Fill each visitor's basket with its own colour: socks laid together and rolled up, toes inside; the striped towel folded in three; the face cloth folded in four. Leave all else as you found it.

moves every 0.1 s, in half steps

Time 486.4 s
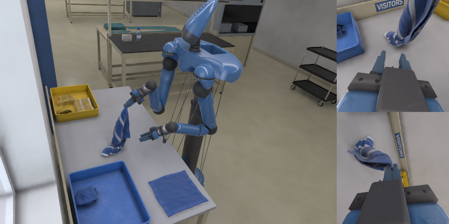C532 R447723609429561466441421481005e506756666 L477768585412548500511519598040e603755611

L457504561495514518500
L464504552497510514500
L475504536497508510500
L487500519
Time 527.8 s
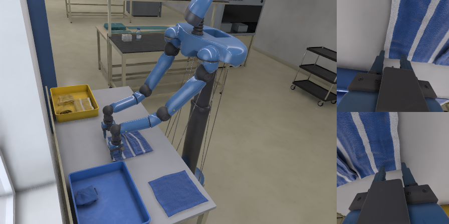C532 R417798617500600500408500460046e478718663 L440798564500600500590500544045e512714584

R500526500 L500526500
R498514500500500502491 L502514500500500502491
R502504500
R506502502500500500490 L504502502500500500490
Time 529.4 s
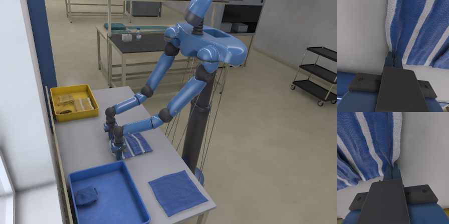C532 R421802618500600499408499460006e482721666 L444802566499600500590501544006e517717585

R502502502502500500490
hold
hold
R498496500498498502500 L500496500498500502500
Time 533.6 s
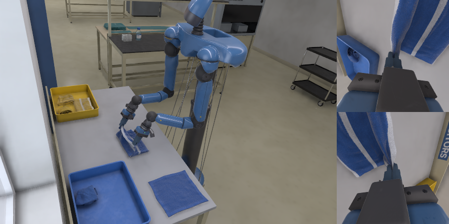C532 R439780630455585473427447457005e525734699 L469780580455585473573553544004e575734599

R531524518493500514500 L531524518493500514500
R529526518493500514500 L529526516493500514500
R527528516491500513500 L527528516493500514500
R527530516491500513500 L527530516493500514500
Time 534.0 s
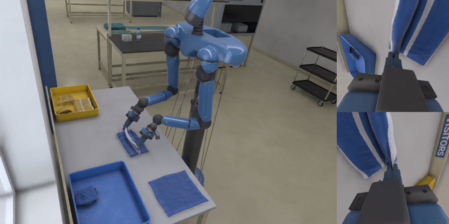C532 R445786634447578468433438460005e534733708 L475786584447578468567562541004e586733598

R525532514493500514500 L525532516493500512500
R523534514493500512500 L523534514493500510500
R521536514495500508500 L519534511493500510500
R515530509496500506500 L515530509495500508500
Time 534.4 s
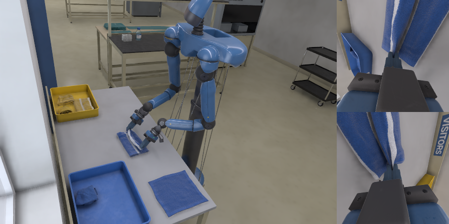C532 R450793637441572465438431463005e538731714 L480793587441572464562569537004e592731595

R510520505498500506500 L512522507
R506510504 L506512502498500502500
hold
R500500500
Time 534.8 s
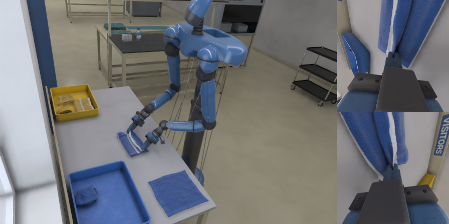C532 R452796638439571464439429464005e539730716 L482796588439571463561571536004e592731594

R500500500
hold
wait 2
R498500502 L500498498
hold
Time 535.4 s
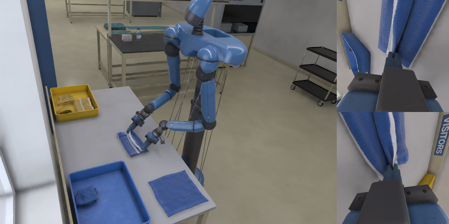C532 R452796638439571464439429464005e539730716 L482796588439571463561571536004e592731594

hold
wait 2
R500498500500500500509 L500500500500500500510
L500500500502500498503
R500498502500500498510 L500498500502500498509
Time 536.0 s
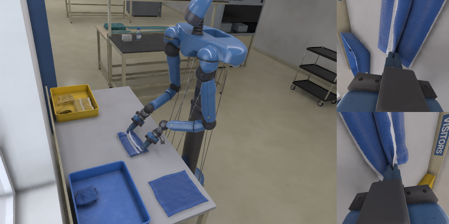C532 R452796638439571464439429464005e539730716 L482796588440571464561570537004e592731594

R502498502502500496508 L500498502502500496500
R504498500502500494516 L502498502502500496515
R504498500502500494500 L504498502502500494500
R504498502505500492512 L506498502505500492513
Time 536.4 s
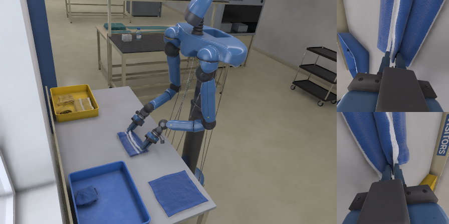C532 R452796638442573465437432463013e538730715 L482796588442573465563568538019e592731594

R506498504509500489500 L506498502507500488500
R508500507511500483503 L508498505511500483503
R510500507512500479500 L512500507514500479500
R514498507512500477500 L513500509514500477500
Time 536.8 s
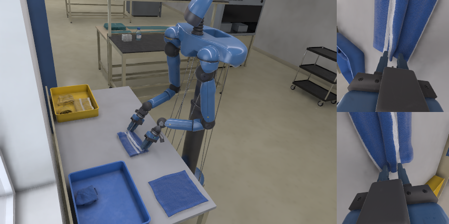C532 R454796640451583471429444458028e537731713 L484796589452583471571556543028e590732596

R519498509514500477500 L517500511514500477500
R521500512514500477500 L521500514514500477500
R525502516514500477500 L525500516512500477500
R531502520514500477503 L531500518512500477500
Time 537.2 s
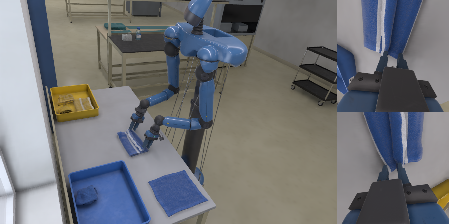C532 R458796642465591479421459454028e535732710 L488796592465591479578541547028e587733597

R531500518514500477500 L533500518514500477500
R527498514514500479509 L527500516514500479509
R518494507511500483500 L515494511511500483500
R510488503507500484509 L508486507509500487517
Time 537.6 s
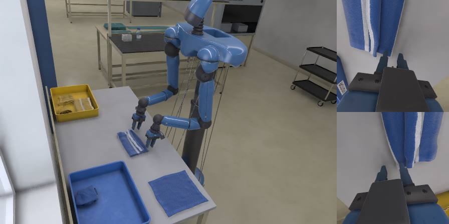C532 R464796646481598489416479450037e533733707 L494795596482598489584521550028e585733598

R506474498507500488500 L502474506507500488500
R506464496507500490504 L499466508505500488521
R506466496505500492500 L499466508505500490500
R504472496502500494500 L500472504
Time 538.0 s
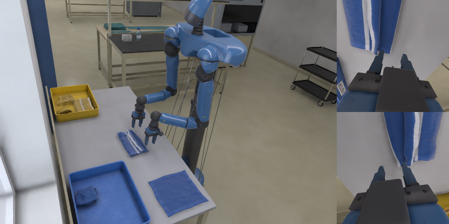C532 R466789645489599494415487449050e530734704 L494789597490599494585512551050e580734598

R504486498502500496500 L498484502502500498500
L500496502
hold
hold
R500498500
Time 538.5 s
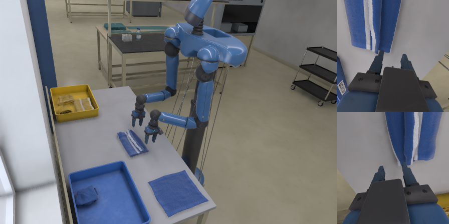C532 R466787645491599495414489449050e529734704 L494787597491599495585511551050e580734598

hold
R492500493500500498503 L490500497500500498503
R483500481505500492500 L474500494505500492500
R470504468507500486509 L459504489507500486509
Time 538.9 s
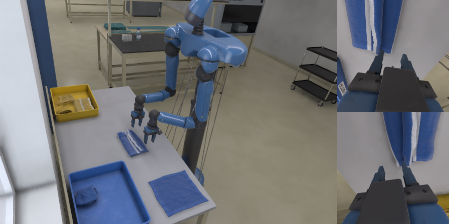C532 R465787643493600496414492449051e526734701 L492787597493600496586508551050e576734599

R461508459509500483500 L445508484509500483500
R459510461511500481505 L445510484511500481510
R464512469511500483500 L455512485511500483500
R474518478507500488500 L469520488507500488500
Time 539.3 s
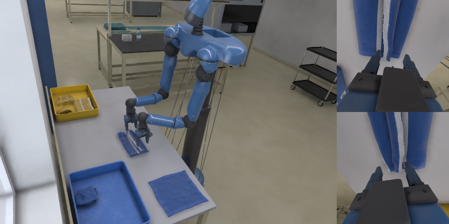C532 R456790635507600504414508449064e511734687 L481790593507600504586492551064e557734598

R481528485 L479530488
R488532493500500500500 L488534493500500500500
R496532498 L496532498
R502524502 L502522502
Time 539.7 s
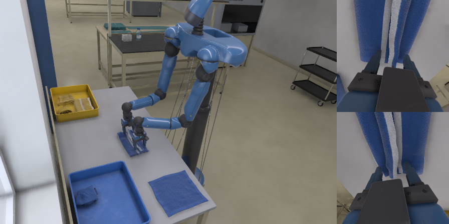C532 R453795633509599505414510449064e507733683 L478796592509599505585490551064e552733597

R508514505 L508512505
R515506509 L515506509
R523500514 L523500514
R529498518 L531500516
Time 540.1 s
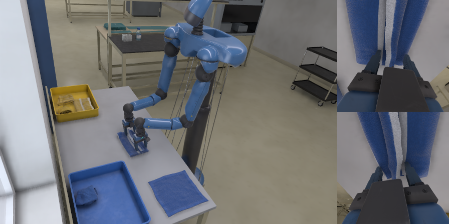C532 R456798635509600505414510449064e510733686 L481798594509599505585490551064e555734598

R533500518 L533500518
R531500518 L531500518
R527500516 L527500516
R527500516 L525500516
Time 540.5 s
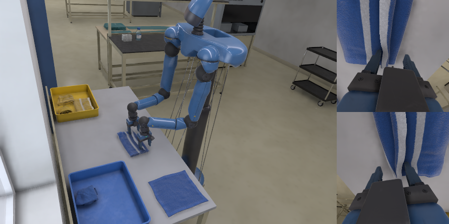C532 R463798639508600505414510449064e516734691 L487798597508600505585490551064e562734598

R527500516 L527500516
R527500516 L527500516
R529500516 L529500516
R529500516 L529500516
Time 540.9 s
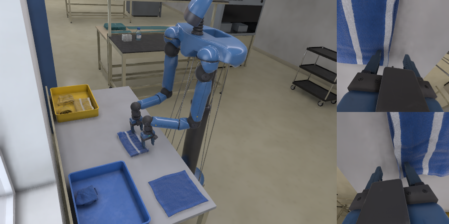C532 R469798642508600505414510449064e520735696 L493798601508600505585490551064e568735599

R527500516 L527498516
R519490511498500502495 L519490513498500502495
R510476505495500508500 L512476507495500508500
R504466502493500512492 L504466502493500512492
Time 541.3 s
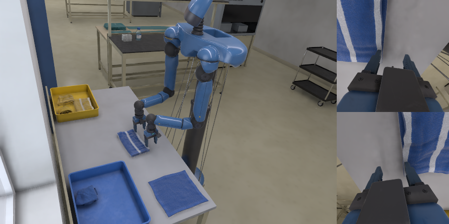C532 R473797644507600504414508449064e525734700 L497797604507600504585492551064e574734599

R502462500493500512500 L502464500493500512500
R500472500495500508500 L500472500495500508500
R500488500 L500486500
hold
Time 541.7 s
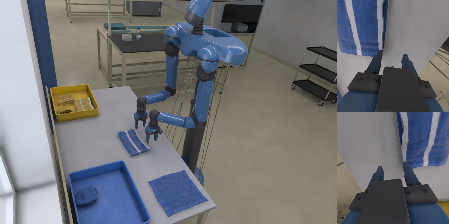C532 R473790645500600499414499449056e528734703 L498790604500600500586500551056e577734598

R498500500
hold
hold
hold
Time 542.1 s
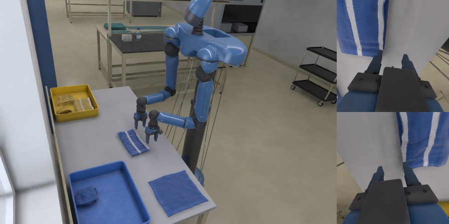C532 R473790645500600500414500449056e528734703 L497790604500600500586500551056e577734598

hold
hold
R502500498
hold
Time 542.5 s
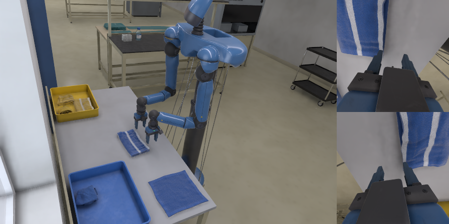C532 R473790644500600500414500449056e528734703 L498790604500600500586500551056e577734598

hold
hold
R484504493498500504500 L489504491498500504500
R469508486497500508500 L475508480495500508500
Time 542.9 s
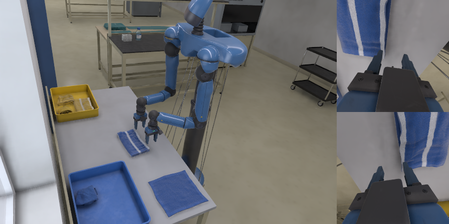C532 R472791644499600499414498449056e527734703 L497791603499600499586501551056e577734598

R455512479495500512500 L464512471493500510500
R450516474491500513497 L460516469493500514497
R461520481491500511500 L470518476493500514500
R479520490495500510500 L485518487493500510500
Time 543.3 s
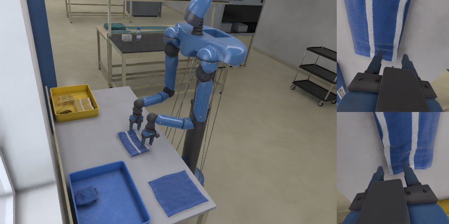C532 R462795639490599494415488449056e525734700 L489795597490599494585512551056e575734599

R492518497498500506500 L494520496
R500518500 L500520500500500502500
R500520500 L500520500
R500522500 L500520500
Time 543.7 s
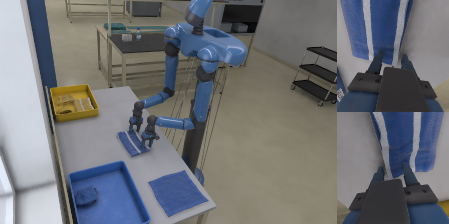C532 R462799639488599493415486449053e525734700 L488799596488599493585514551053e575734599

R500518498 L500518500
R500512500 L500512500
L500506500
hold
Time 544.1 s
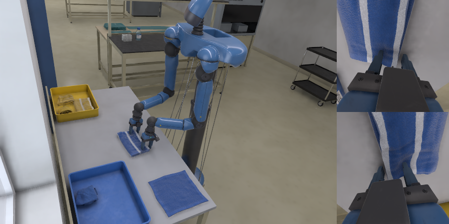C532 R462801639488599493415486449053e524734700 L488801596488599493585514551053e575734599

hold
R500502500
R500502500500500500488 L500500500500500500488
R496500498498500502500 L496500498498500502500
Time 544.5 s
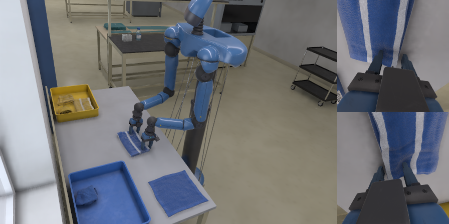C532 R462802639488599493415486449052e524734700 L488801596488599493585514551053e575734599

R490500495498500506476 L490500495496500506476
R490500495495500510500 L490500495495500510500
R492500495493500512490 L492500495493500512490
R492500495491500513500 L492500495493500514490
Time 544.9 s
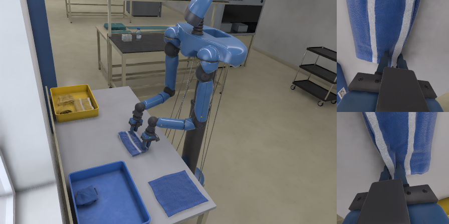C532 R460801638481598489416478450021e526734701 L486801595482598489584522550026e576734598

R494500496493500512490 L494498496493500512490
R494498496493500510490 L494498496493500510490
R496500498495500508495 L494500498495500508500
R496500500498500506500 L496500498498500506500
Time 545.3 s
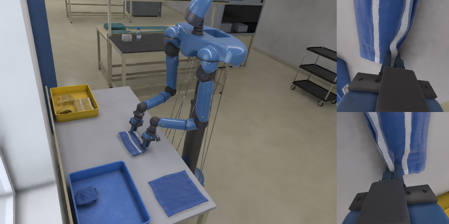C532 R459801637474595484418470451011e528734704 L485801595474595484582530549014e579734598

R498502500
L500500500500500500495
R500502500500500500495 L500500500500500500490
hold
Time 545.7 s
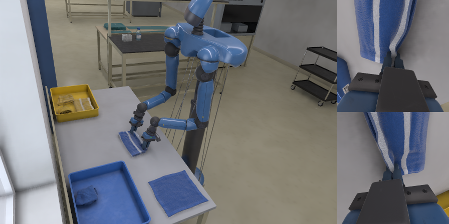C532 R458801637473595484419468451009e528734704 L485801594473595484582531549012e580734598

R500502500 L500500500500500500494
L500500500500500500494
L500500500500500500494
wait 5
R498494500 L496492498
R498484498500500502500 L494484498498500502500
R496474496498500504500 L492472495498500506500
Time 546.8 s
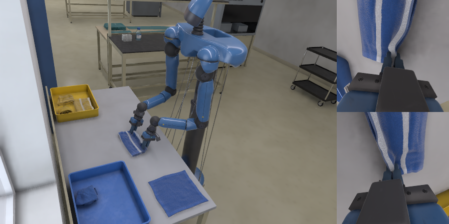C532 R458799637472595484419468451009e529734704 L484799594473595484581532549012e580734598

R492464495496500506500 L490464493496500506500
R490456495496500506500 L489458491496500506500
R490454493495500508500 L487454491495500508500
R491454489495502508500 L487452487495500508500
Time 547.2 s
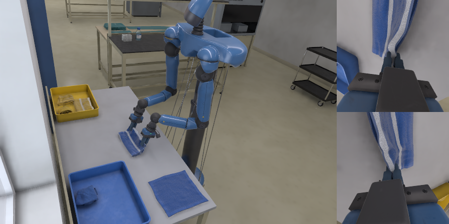C532 R456790635468593481420463453009e530733705 L482790592468593481580537547012e581734598

R489450487495502508500 L485450483495500508500
R487446481495502510500 L483448479495502510500
R488446475495502510500 L484446475495502510500
R486444473495502510500 L484444471493502510500
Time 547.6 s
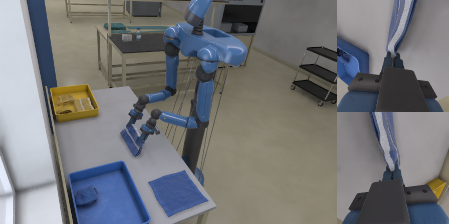C532 R454779631462590478422456455009e528734705 L479779588462590478578544545011e581734598

R486444471495502510500 L482444469493502510500
R486446467495502508500 L483446465495502508500
R487446463495502508500 L483446461495502508500
R487446455495502510500 L485446455495502508500
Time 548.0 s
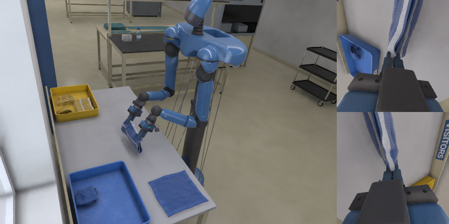C532 R451767624456586476424450458008e524734700 L475767580456586476576550542011e579734599

R490446449495504510500 L488448449495502508500
R490448445495502508500 L486448443495502510500
R488448443495502508500 L484448441495502510500
R486450441495502510500 L482450439493502508500
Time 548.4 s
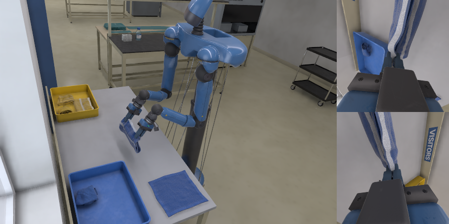C532 R448755612450583474427444461008e518734691 L472755568450583474573556539011e574734600

R484454441493502508500 L480452440493502508500
R482456445495502508500 L478456442495500508500
R478458446495502508500 L474458442495500508500
R474462444495502508500 L472462442495502508500
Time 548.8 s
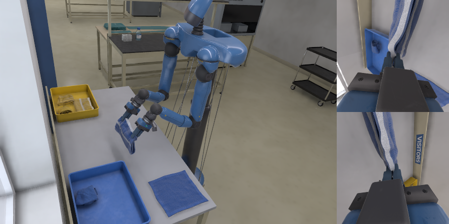C532 R445746600445579472430438464008e512733680 L467745555445579472570561536011e566734598

R470462442495502508500 L470464442497502508500
R468464442496500506500 L466464441498500506500
R466468443498500506500 L464468443496500506500
R469476454498500506500 L469476454496500506500
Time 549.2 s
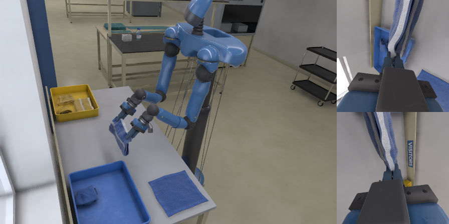C532 R437738587441576471432434466008e505729668 L460738542442576471568565534011e555733592

R478482468498500504500 L478482466498500504500
R491488485 L491488483
R498494496498500502500 L500496498500500502500
L502498502
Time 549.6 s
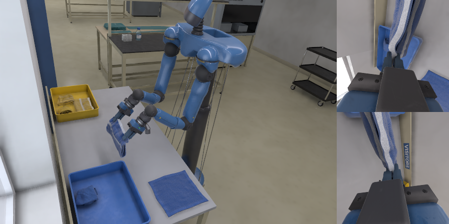C532 R434736582440574470433433467008e503727663 L457736537440574470567567533011e552733589

R502500502
hold
hold
hold
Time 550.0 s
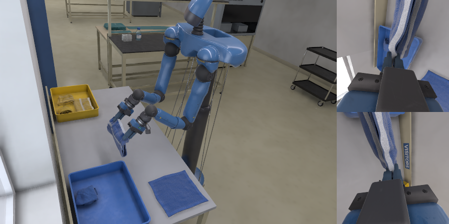C532 R435736582440574470434433467008e503727664 L457736537440574470566567533011e552733589

hold
hold
hold
hold
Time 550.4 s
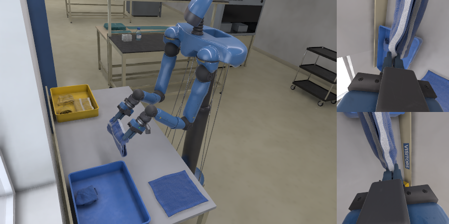C532 R435736582440574470434433467008e503727664 L457736537440574470566567533011e552733589

B500505500
B500514500
B500524499
B501533499
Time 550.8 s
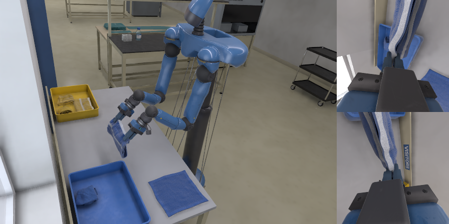C532 R436736579440574469433433468008e506727659 L459735534440574470567567533011e554733585

B501541499
B501547499
B500551498
B501553498
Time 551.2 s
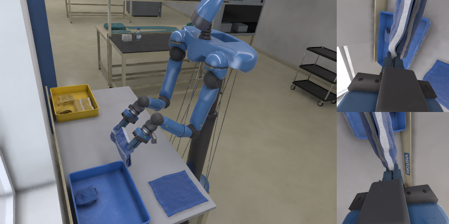C532 R445736560440574470433433467008e515727641 L467736515440574470567567533011e563733567

B501553498
B501551499
B500547499
B500543499
